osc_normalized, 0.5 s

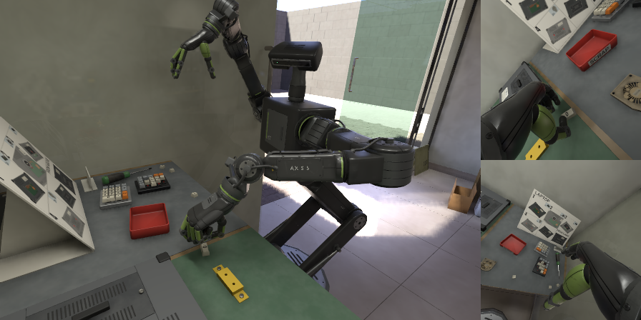R 426 34 400, 0 0 -100, 100 0 0, 96, tips 15 -12 123, 21 106 124, 4 106 125, -13 107 122, -28 104 102. L 484 375 31, -1 0 -100, -100 8 1, 13, tips 18 -27 106, 17 -67 108, 6 -43 74, -10 -40 66, -21 -39 59. Base. Camera 607 889 456, -35 -86 -37, -93 36 4

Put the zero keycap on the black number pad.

[0.000, 0.000, 0.000, 0.000, 0.000, 0.000, -1.00, 0.000, 0.000, 0.000, 0.000, 0.000, 0.000, 0.000, 0.000, 0.000, 0.000, 0.000, 0.000, 0.000, 0.000, 0.000, 0.003, 0.004, -0.166, -0.001, 0.003, 0.014, 0.76, 0.000, 0.000, 0.000, 0.001, 0.007, 0.000, 0.000, 0.000, -0.005, 0.000, 0.000, -0.006, -0.002, 0.000, -0.005, 0.000, 0.000, 0.000]
